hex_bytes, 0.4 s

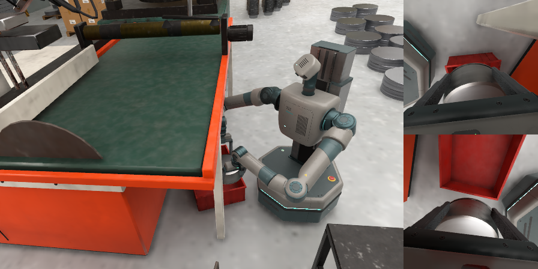R 41 1191 1320, -2 97 -26, 96 9 26, 117. L 94 1193 1138, -15 95 26, -95 -7 -30, 117. Camera 1612, -5 60 80, 100 8 0

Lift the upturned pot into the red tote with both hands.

87B8379BE80080080019A89A7DA9B58008008001A0
